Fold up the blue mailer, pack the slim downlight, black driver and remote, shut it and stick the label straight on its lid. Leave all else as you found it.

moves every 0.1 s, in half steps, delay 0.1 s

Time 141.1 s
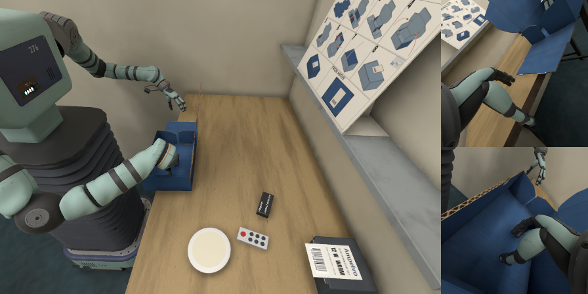C544 R461650371500600498509502600049t512509605i518570605m503569605e405608303 L449646471523596481421529554081t512508604i518414605m504414605e351606499

L444498484468534478500e482558410
L450492484472528466500e486546418
L456490488476520462500e490532432
L466490492482514468500e494522448
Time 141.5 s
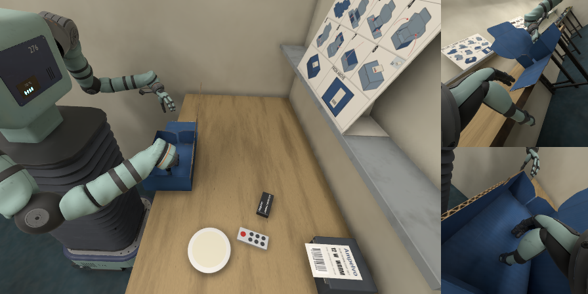C544 R461650371500600497509503600049t512509605i517570606m503569605e405608303 L438646468533583455442555560081t512508604i518414605m504414605e346619479

L478492494490508478500e498512466
L488496496496502488500
R498500500
Ri501500499
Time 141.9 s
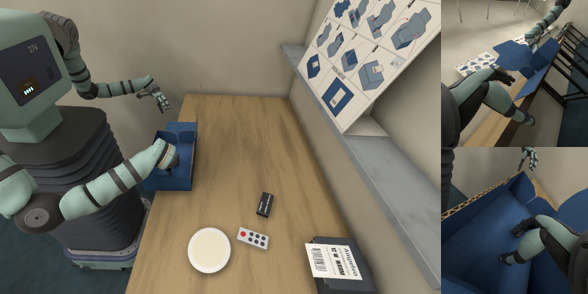C544 R461650371500600497509503600049t512509605i518570605m503569605e405608303 L435644467542574448454567558081t512508604i518414605m504414605e344622471

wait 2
Rm500501501
R498498498i499500501
L498496498
hold
L498496498
hold
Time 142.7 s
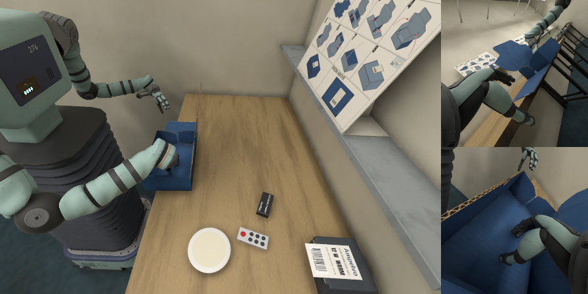C544 R461650371500600498509502600049t512509605i518570606m503569605e405608303 L435644467542574448454567558081t512508604i518414605m504414605e344622471

hold
R498502498m500501500 L500522498498500498500t500502500i500498500m500498500
R498504498 L504546496494500496500t500503499i500497499m500497500
R498508500 L506552496494498496500
R498510500 L506552496496498496500
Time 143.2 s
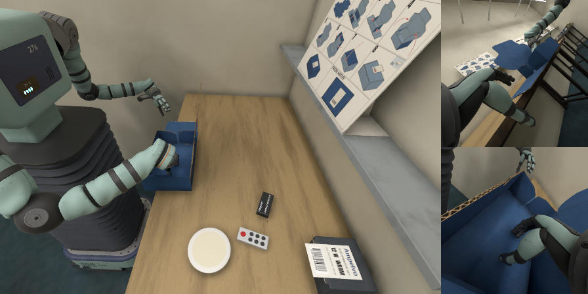C544 R461650371500600498509502600049t512509605i518570605m503570605e405608303 L435649466543572446455569556081t512509604i518412605m504412605e346623470

R498512498m501502501 L506554496496498498500
R498514498 L506552496496498498500
R498516498i501501500 L506552498496498496500
R498518496 L506550494498498496500
